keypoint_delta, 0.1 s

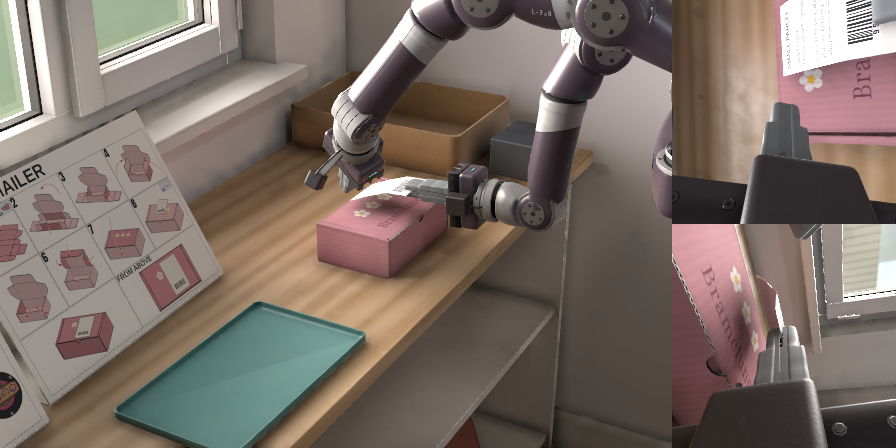R 116 757 1696, -85 7 52, -6 -100 3, 0. L 7 730 1665, -7 76 64, 58 55 -60, 0. Base. Camera 877, -1 44 90, 100 2 0

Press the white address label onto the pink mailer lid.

R499507501499496499499505499 L506509520 B500500500
